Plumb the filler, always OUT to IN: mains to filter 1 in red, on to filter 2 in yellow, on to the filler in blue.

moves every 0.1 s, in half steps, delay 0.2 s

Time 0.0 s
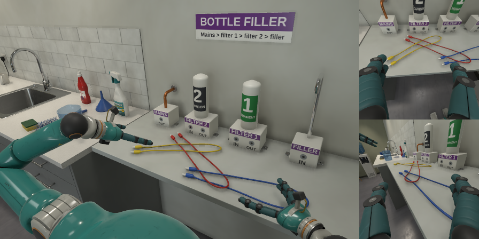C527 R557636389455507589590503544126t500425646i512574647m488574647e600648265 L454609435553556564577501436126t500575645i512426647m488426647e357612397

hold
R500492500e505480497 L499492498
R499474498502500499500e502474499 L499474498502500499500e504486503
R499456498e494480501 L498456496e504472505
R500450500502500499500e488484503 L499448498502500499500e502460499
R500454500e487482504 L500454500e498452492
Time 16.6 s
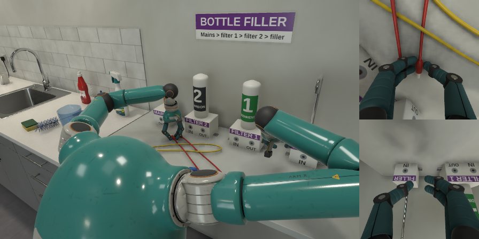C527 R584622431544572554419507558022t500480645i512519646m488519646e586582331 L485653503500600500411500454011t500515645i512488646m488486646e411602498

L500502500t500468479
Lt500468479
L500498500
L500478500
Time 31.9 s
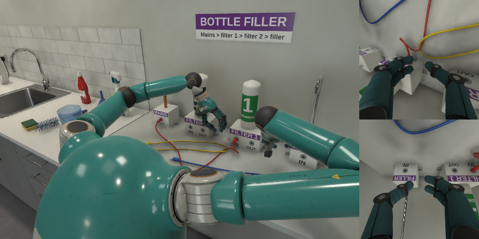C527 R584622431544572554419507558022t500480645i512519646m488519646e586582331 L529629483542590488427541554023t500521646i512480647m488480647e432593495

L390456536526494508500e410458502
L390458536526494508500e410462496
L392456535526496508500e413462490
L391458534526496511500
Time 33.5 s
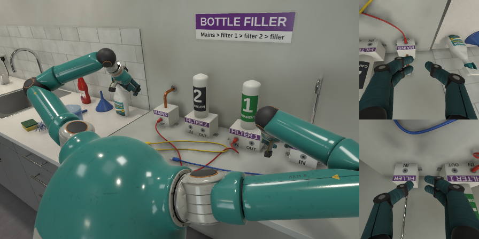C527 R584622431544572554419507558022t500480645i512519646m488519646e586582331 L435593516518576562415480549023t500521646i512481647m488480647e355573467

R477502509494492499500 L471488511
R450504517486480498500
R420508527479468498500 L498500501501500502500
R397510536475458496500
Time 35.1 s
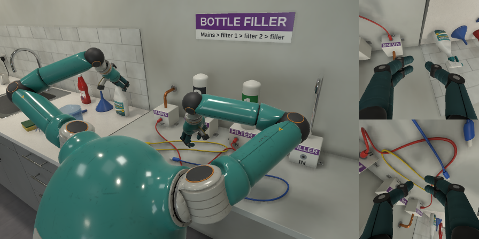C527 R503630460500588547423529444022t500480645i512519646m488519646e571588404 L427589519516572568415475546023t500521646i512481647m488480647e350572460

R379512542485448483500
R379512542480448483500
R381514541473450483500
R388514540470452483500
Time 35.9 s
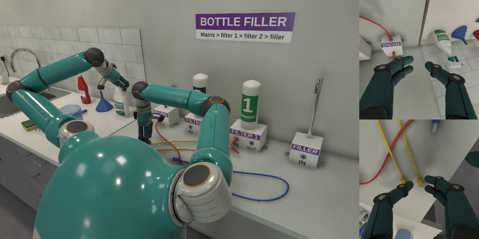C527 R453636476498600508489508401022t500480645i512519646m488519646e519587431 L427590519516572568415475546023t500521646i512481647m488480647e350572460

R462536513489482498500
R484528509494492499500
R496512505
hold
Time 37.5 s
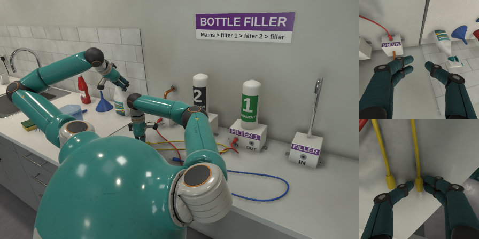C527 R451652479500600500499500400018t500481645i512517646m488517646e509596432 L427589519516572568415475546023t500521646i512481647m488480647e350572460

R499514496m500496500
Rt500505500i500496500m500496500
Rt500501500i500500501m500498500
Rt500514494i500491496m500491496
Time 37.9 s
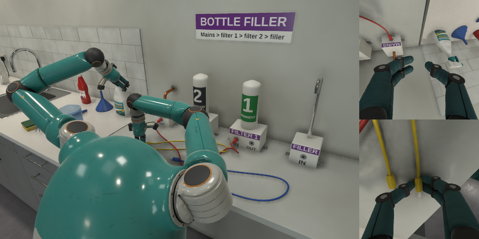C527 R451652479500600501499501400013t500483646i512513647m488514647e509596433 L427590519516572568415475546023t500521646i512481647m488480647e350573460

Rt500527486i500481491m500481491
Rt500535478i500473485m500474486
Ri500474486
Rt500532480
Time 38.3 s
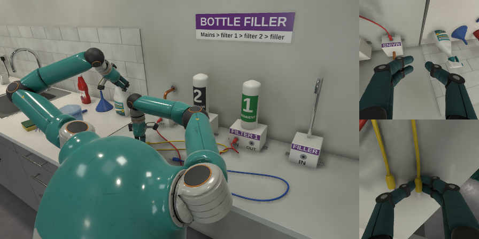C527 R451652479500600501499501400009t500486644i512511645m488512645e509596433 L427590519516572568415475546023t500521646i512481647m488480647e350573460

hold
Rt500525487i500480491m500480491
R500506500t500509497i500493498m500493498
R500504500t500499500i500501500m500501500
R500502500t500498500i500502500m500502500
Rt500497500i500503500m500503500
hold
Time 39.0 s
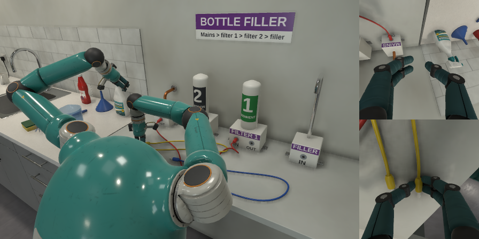C527 R451652479500600500499500400012t500484644i512513646m488513646e509596433 L427590519516572568415475546023t500521646i512481647m488480647e350573460

hold
R502500499t500499500
R504500499t500501501i500498501m500499501
Rm500498501
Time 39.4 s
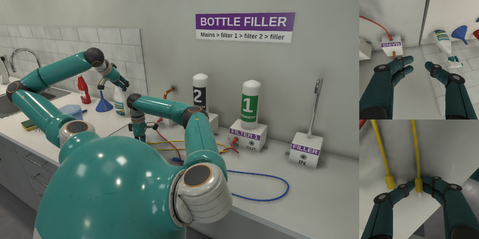C527 R451652479500600500499500400015t500482644i512515646m488515646e509596433 L427589519516572568415475546023t500521646i512481647m488480647e350573460

R503502500t500502501i500497501m500497501
R501504502t500503500i500496500m500496500
Rt500499500i500495500m500500501
Rt500505498i500495498m500495498
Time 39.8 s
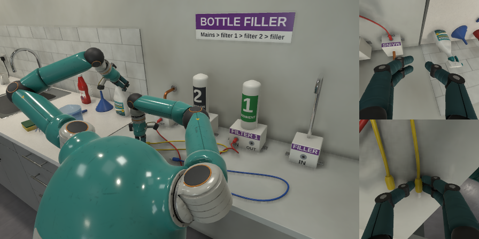C527 R451652479500600500499500400012t500483645i512512647m488513647e510596433 L427589519516572568415475546023t500521646i512481647m488480647e350573460

Rt500519491i500485493m500485493
Rt500532482i500477487m500476487
R500504500t500534479i500474486m500474486
hold
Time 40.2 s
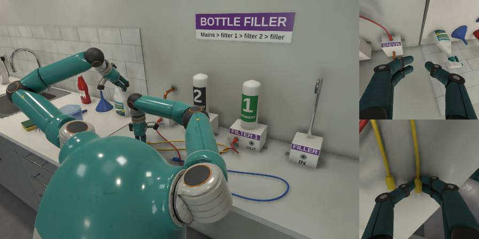C527 R451652479500600500499500400009t500485644i512510646m488512646e510596433 L427590519516572568415475546023t500521646i512481647m488480647e350573460

Rt500532480
Ri500474486
hold
R500498500
R500478500
R504454499503504500500
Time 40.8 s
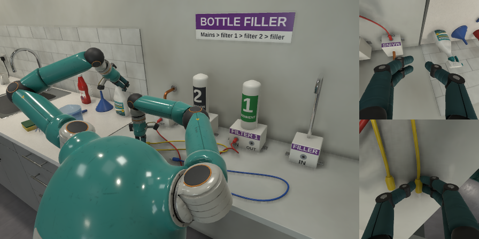C527 R451652479500600500499500400008t500486644i512510646m488512646e509596433 L427589519516572568415475546023t500521646i512481647m488480647e350573460

R525448497516514505500t500528484i500478488m500478489
R547454490532524509500t500523488i500482491m500482491
R564464485542532514500
R567474483545536517500
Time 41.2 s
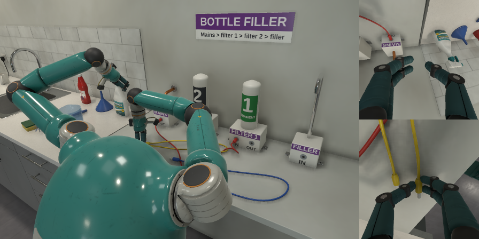C527 R455644479498600509492508401008t500486644i512510646m488512646e521591431 L427589519516572568415475546023t500521646i512481647m488480647e350573460

R570480481545536521500e619492462
R571482482543536525500
R577482480539536526500
R582484479536538528500t500526486i500479489m500479490
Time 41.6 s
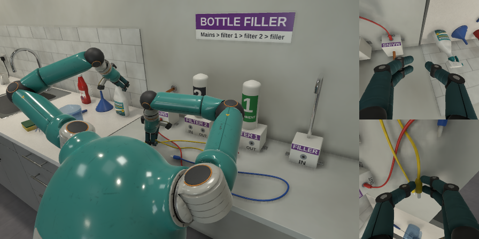C527 R469638476492590543465538414008t500486644i512511646m488512646e546589423 L427590519516572568415475546023t500521646i512481647m488480647e350573460

R590486481530542530500t500529483i500476487m500476488
R597490480524544529500t500532480i500474485m500474486
R603492481519548529500
R603496481511548529500
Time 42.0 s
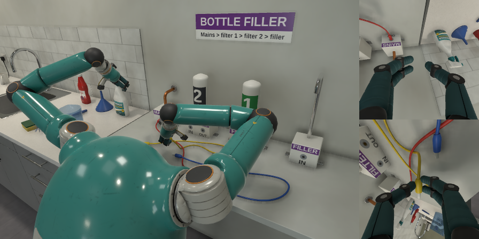C527 R488634472491574566434545440008t500486644i512511646m488512646e566595410 L427589519516572568415475546023t500521646i512481647m488480647e350573460

R607500480504548529500i500474486
R610502481497546530500
R610504484492544536500
R610506484486542542500
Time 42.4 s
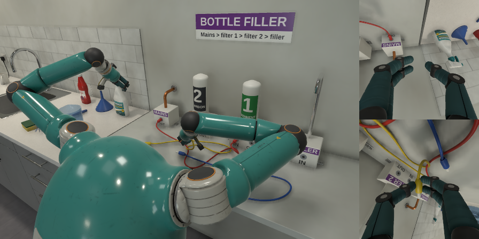C527 R514633467501568573407528475008t500486644i512511646m488512645e580601393 L427589519516572568415475546023t500521646i512481647m488480647e350573460

R604510483480536550500
R598512485475532553500
R591514488470526557500
R582514489466520558500
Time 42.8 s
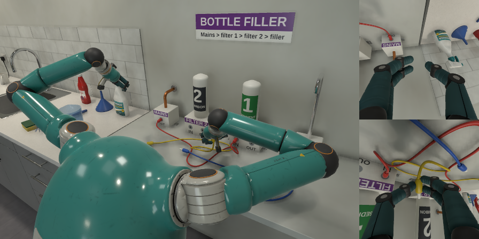C527 R536635463494577563400492501008t500486644i512511646m488512645e589602372 L427589519516572568415475546023t500521646i512481647m488480647e350573460

R573514491464518556500
R570514491462516556500
R567516490460514554500
R564516493461514551500
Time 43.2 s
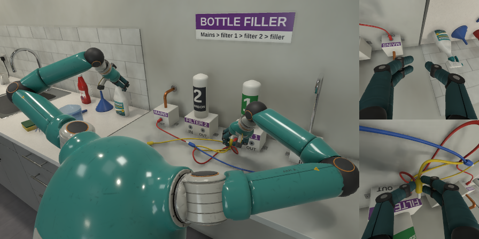C527 R552638460467583545414454522008t500486644i512511646m488512645e591604363 L427590519516572568415475546023t500521646i512481647m488480647e350573460

R552526499467510539500
R539534509479506523500
R522528509490502510500
R508512504
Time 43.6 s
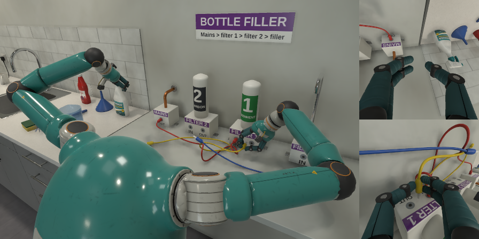C527 R562642459446578531432438539008t500486644i512511646m488512645e589609369 L427590519516572568415475546023t500521646i512481647m488480647e350573460

hold
hold
R506500508e498492504
R512502513502498499500
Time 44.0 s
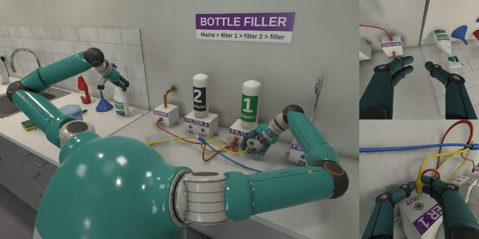C527 R564644460444578529434437541008t500486644i512511646m488512645e589610370 L427589519516572568415475546023t500521646i512481647m488480647e350573460

R515500517
R513504518502498499500
R513500518
R512500516
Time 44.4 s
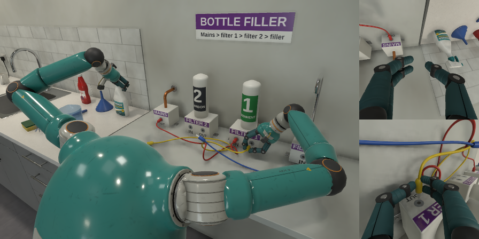C527 R566644463444578529433437540008t500486644i512511646m488512645e588610373 L427590519516572568415475546023t500521646i512481647m488480647e350573460

R512500516
R510500517
R514500519
R517500523
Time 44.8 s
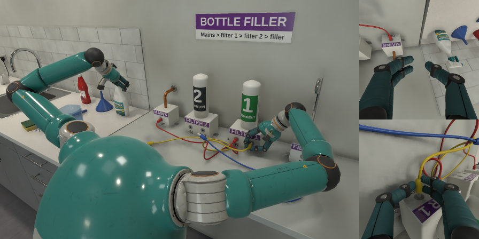C527 R568644466444578529433437539008t500486644i512511646m488512645e587610377 L427589519516572568415475546023t500521646i512481647m488480647e350573460

R517500527
R522500533
R523500531
hold
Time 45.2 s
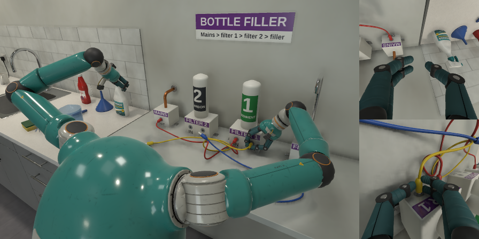C527 R569644468444578528433437539008t500486644i512511646m488512645e585610381 L426589518516572568415475546023t500521646i512481647m488480647e350572460

R513502518
R506500508
R502500503
R500500500
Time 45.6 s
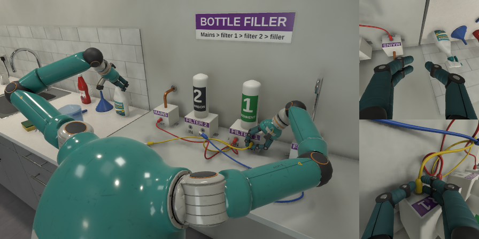C527 R569644468445578529432437538008t500486643i512511646m488512645e586610379 L426589518516572568415475546023t500521646i512481647m488480647e350573460

R499500498
hold
hold
hold
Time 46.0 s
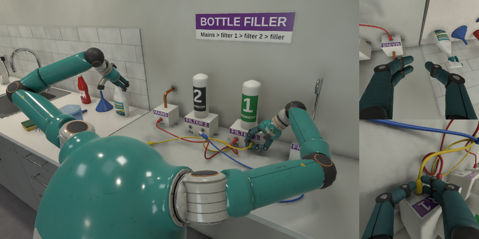C527 R569644468445578530432437539008t500486643i512511646m488512645e586610378 L427590519516572568415475546023t500521646i512481647m488480647e350573460

hold
hold
R500500497
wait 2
Rt500529483i500476487m500476488 L505510494496490491500
R502500499t500516493i500489494m500488495 L512520489493480480500
Rt500499500i500503499m500502500 L518532484491468467500
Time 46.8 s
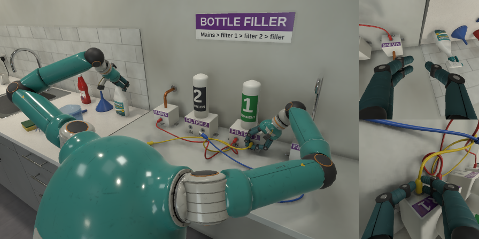C527 R569644468445578530432437539008t500486643i512511646m488512645e586610378 L427590519516572568414476546023t500521646i512481647m488480647e350573460

Rt500493502i500508501m500507501 L522542479486458458500
Rt500493502i500509501m500508501 L524548475484452455500
R502496499t500493502m500507501 L524548475481448454500
R506480488t500498500i500503500m500505500 L525548477478448454500
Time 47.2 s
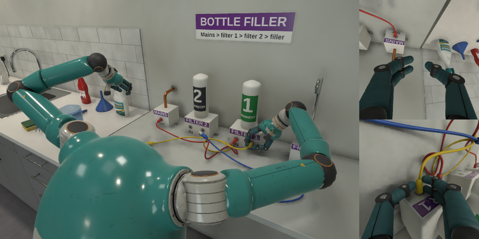C527 R569644467445578530432437539019t500481645i512517646m488517646e586610378 L432599514517574565402507518023t500521646i512481647m488480647e350573461

R513462471500502497500 L526548478478448457500
R517448445505506479500t500501500i500499500m500501500e523456431 L527546475475446459500
R517444423509512461500m500498500e527438395 L527546475473446463500
R515448412512516446500 L524546475471444464500
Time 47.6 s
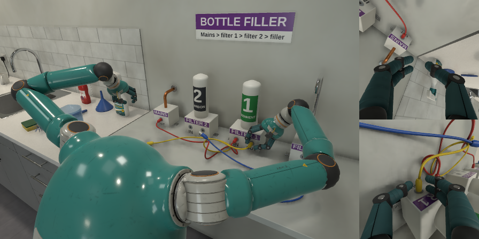C527 R572638461450581532430441540025t500479645i512520646m488522647e589605371 L437609509517579559410537476023t500521646i512481647m488480647e354574466

R510460413514518438500 L522546476469444468500
R513466423517518435500 L523544481467444472500e529508533
R519470434518518437500 L524544482465442479500e535504537
R523472441519520439500 L524542482463442483500e541510539
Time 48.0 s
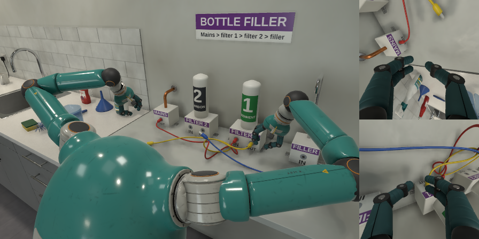C527 R575629445488590543417467545023t500479646i512520647m488520647e591591345 L441618504515586548434545440023t500521646i512481647m488480647e359575473

R526476448519518441500 L523542481462442488500e541514539
R523480463514514452500 L523542481461442494500e543512538
R517486475511510467500 L523540483460442497500e543514535
R511494487507506482500 L524540485463442500500
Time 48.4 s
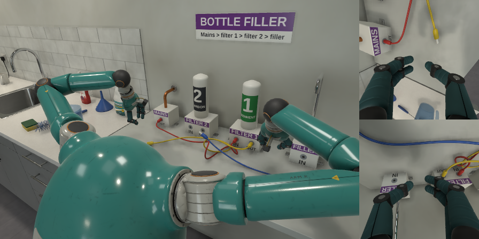C527 R581623433533578553416499555023t500479646i512520647m488520647e587584332 L446627500508596527472529408023t500521646i512481647m488480647e368578481

L521540485468446504500
L516544488478462504500
L507546492487478502500
L500528497
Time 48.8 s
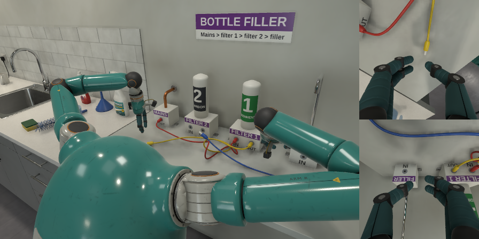C527 R583622431544572554419506558023t500479646i512520647m488520647e587583331 L451636496501600504512503401023t500521646i512481647m488480647e376582487

L500510500
hold
hold
hold
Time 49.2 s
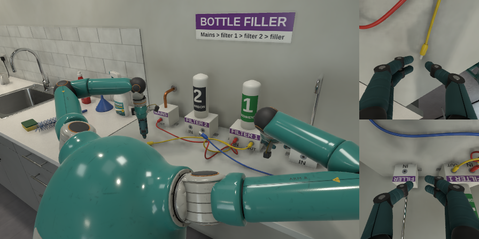C527 R583622431544572554419506558023t500479646i512520647m488520647e587583331 L451641495500600500518500402023t500521646i512481647m488480647e377583488

hold
hold
R501500502
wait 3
L509506498500508500500
L519514496500516500500
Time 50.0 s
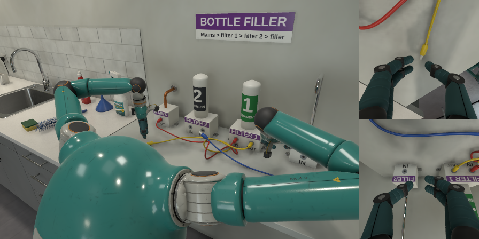C527 R583622431544572554419506558023t500479646i512520647m488520647e587583331 L451641495500600500518500402023t500521646i512481647m488480647e377583488

L530526493500526500500
L532532493500530500500
L524536495500522500500
L510536497500510500500
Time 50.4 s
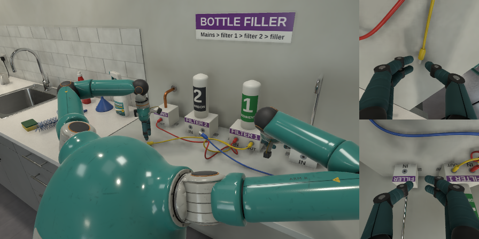C527 R583622431544572554419506558023t500479646i512520647m488520647e587583331 L457646494500600500501500400023t500521646i512481647m488480647e382586491

L502528499
L500518500t500495500i500505500m500505500
L500510500t500494500m500506500
R500500500 L500508500i500506500m500506500
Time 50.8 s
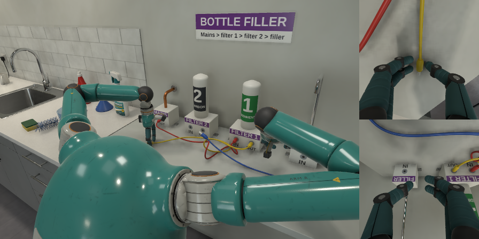C527 R583622431544572554419506558023t500479646i512520647m488520647e587583331 L458652494500600500496500400023t500521646i512481647m488480647e384589492

Lt500494500i500506500m500506500
Lt500499500i500506500m500501500
Li500506500
Lt500486493i500510495m500512495
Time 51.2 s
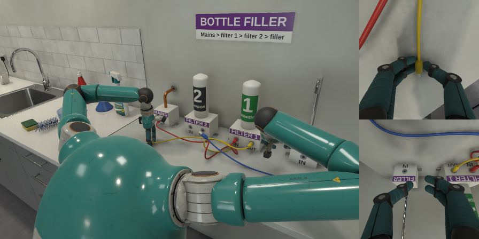C527 R583622431544572554419506558023t500479646i512520647m488520647e587583331 L458653494500600500496500400012t500515646i512487647m488485647e384589492

Lt500472485i500519490m500522490
L499504498t500463476i500526484m500529484
Lt500465477i500526485m500528485
Lt500466478
